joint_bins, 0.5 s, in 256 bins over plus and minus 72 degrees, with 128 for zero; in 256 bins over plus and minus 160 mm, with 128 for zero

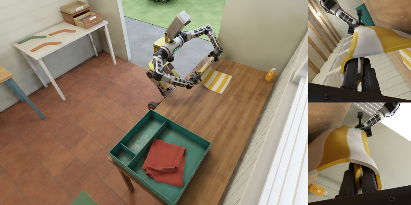R joints 103 56 -123 97 22 56 108, 445 -100 125, -2 100 0, -68 -1 73, 8. L joints 104 60 -125 99 20 57 108, 440 127 125, 2 -100 0, 68 1 -73, 8. Torso joints 237. Base. Camera 944 -1368 1180, -44 51 -74, 79 61 -5

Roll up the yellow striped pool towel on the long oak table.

129 126 126 126 130 129 159 16 128 127 127 126 129 129 161 16 127 128 128 128
